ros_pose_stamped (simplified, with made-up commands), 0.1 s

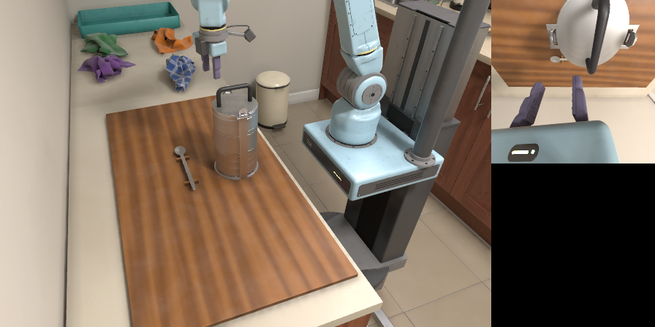R 504 -16 1142, 0 0 -100, -22 97 0, 46. Base. Camera 730 831 1544, -27 -74 -62, -94 34 0
pose: {position: {x: 0.5042, y: -0.0161, z: 1.1424}, orientation: {x: 0.112, y: -0.994, z: 0.000, w: 0.000}}
gripper: {position: 0.0461}
base: {forward: 0.0000, left: 0.0000, turn_left: 0.000}

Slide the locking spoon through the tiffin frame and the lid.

pose: {position: {x: 0.5222, y: -0.0347, z: 1.1253}, orientation: {x: 0.191, y: -0.982, z: 0.000, w: 0.000}}
base: {forward: 0.0000, left: 0.0001, turn_left: 0.000}
